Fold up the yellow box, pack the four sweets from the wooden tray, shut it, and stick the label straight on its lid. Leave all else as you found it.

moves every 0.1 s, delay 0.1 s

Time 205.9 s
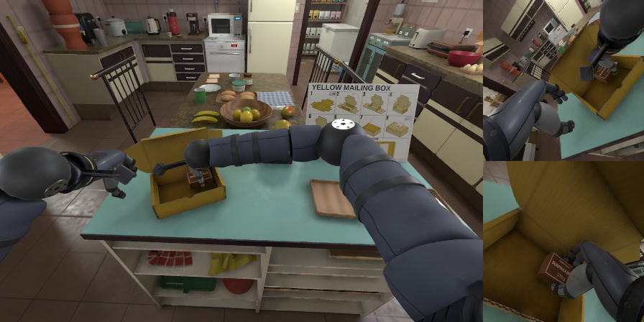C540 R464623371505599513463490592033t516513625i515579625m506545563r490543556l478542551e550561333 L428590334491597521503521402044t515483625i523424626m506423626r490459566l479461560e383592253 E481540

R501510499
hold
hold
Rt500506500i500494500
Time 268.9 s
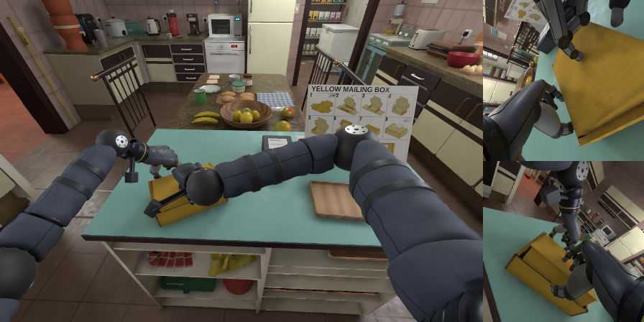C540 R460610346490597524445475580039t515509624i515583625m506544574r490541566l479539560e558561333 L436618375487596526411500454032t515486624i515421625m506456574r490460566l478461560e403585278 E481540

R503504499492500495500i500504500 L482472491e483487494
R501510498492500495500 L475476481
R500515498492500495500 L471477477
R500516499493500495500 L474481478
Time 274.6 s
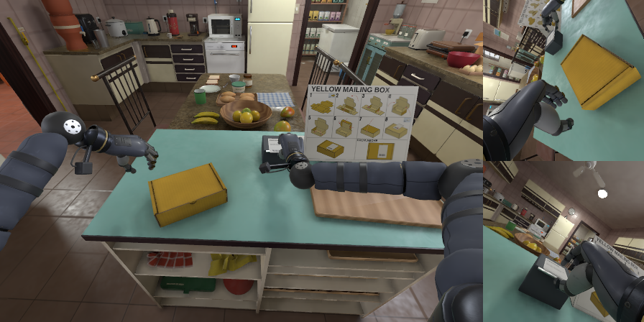C540 R535610399494571571502429571016t515525624i516569625m506544574r490540567l479539560e606567313 L422604365487596526411500454035t515478625i521429626m504428625r488427622l472426609e391580270 E481540

R500501499t500505500i500496500
R500501498
R500501498
R500501498t500504500i500496500
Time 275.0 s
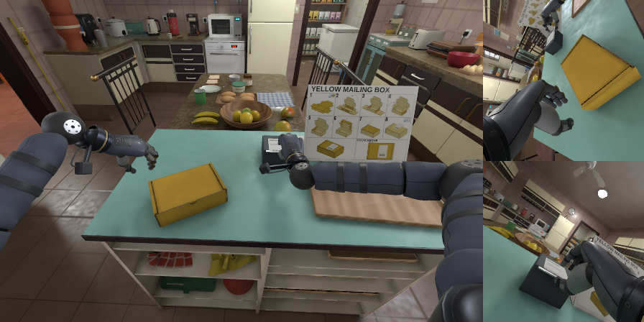C540 R535610398494571571502429571011t515529624i516566625m506544574r490540567l479539560e606567313 L422604365487596526411500454035t515478625i521429626m504428625r488427622l472426609e391580270 E481540

R500501498i500496500
R500501498t500503500i500496500e500496501
R500501498t500504500i500495500
R500501498i500496500
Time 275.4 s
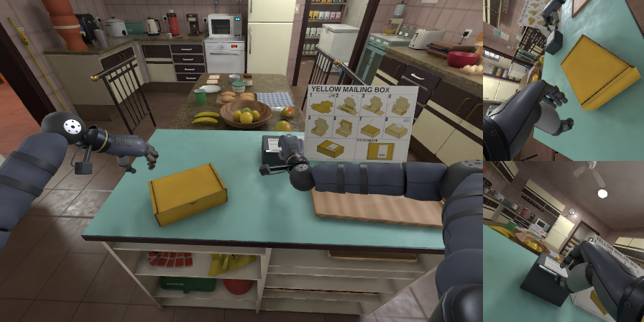C540 R535611398494571571502429571005t515532624i516561625m506544574r490540567l479539560e606566313 L422604365487596526411500454035t515478625i521429626m504428625r488427622l472426609e391580270 E481540

R500501498t499504500i500495500
R500501498t499504500i500495500
Rt500504500i501495500
Rt500504500i501495500
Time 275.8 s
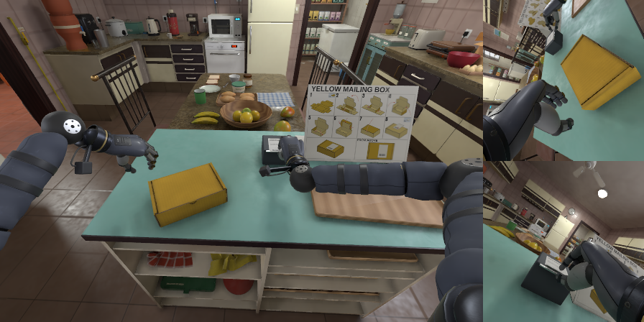C540 R535611397494571571502429571000t515537624i516556626m506544574r490540567l479539560e606566313 L422604365487596526411500454035t515478625i521429626m504428625r488427622l472426609e391580270 E481540

Rt500504500i500496500
Rt500504500
R500499501t501503499i501496498r500500499l500500499
R500491503t501507497i502492497m500500498r500500497l500500498
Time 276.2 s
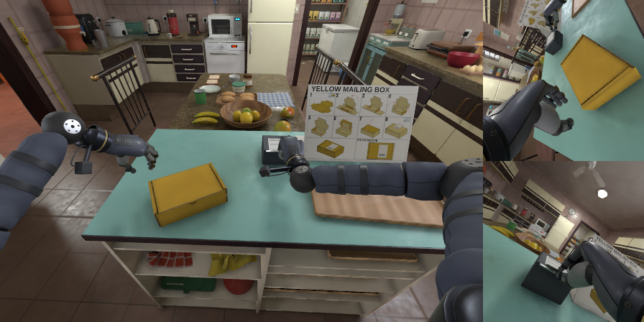C540 R535611397494571571502429571000t515539625i516553626m506544574r490540567l479539560e606566313 L422604365487596526411500454035t515478625i521429626m504428625r488427622l472426609e391580270 E481540

R500483506t501511495i502489495m500500497l501500497
R500480507t501513495i501491496m500500497r500500497
R500480508i501493497m500500497r500500497l501501497
R500481510i501494497m500500497r500500497
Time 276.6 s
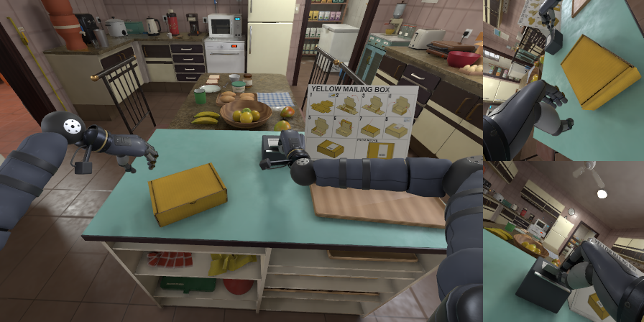C540 R535604400494571570502429571000t515538624i517548625m506544571r490540563l479539557e607564313 L422604365487596526411500454035t515478625i521429626m504428625r488427622l472426609e391580270 E481540

R501482511t501512496m500500497r500500497l500500498
R501482511m500500497r500500497l500500498
R500481511
R500478509t502512496m500500497r500501497l500501498e499489502
